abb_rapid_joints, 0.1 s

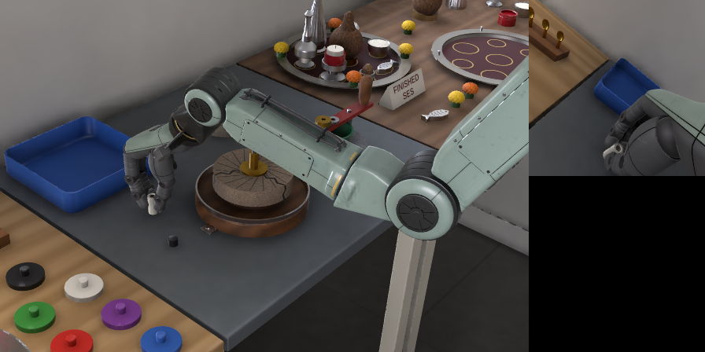R joints 58 23 83 -8 -70 13, 422 -557 44, -1 1 -100, 33 -94 -1, 5, tips 19 43 148, 31 67 150, 8 67 150, -13 51 67. Torso joints 716. Base. Camera 871 519 854, -44 -71 -55, -86 50 4
MoveAbsJ [57.7,23.0,82.7,-8.4,-70.3,13.1], vmax, fine, tool0;
g_MoveTo 4.9;
Set_thumb [19.4,42.8,148.3];
Set_index [30.6,67.1,149.7];
Set_middle [8.2,66.5,149.8];
Set_ring [-13.5,51.4,67.5];
Set_torso [715.5];
Set_base [0.0,0.0,0.0];

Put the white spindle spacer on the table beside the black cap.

MoveAbsJ [57.5,22.5,80.9,-8.6,-67.6,13.8], vmax, fine, tool0;
g_MoveTo 0.0;
Set_thumb [18.9,52.1,145.3];
Set_index [29.5,61.8,148.2];
Set_middle [7.8,62.1,147.8];
Set_ring [-13.4,51.0,67.7];
Set_base [0.1,0.0,0.0];
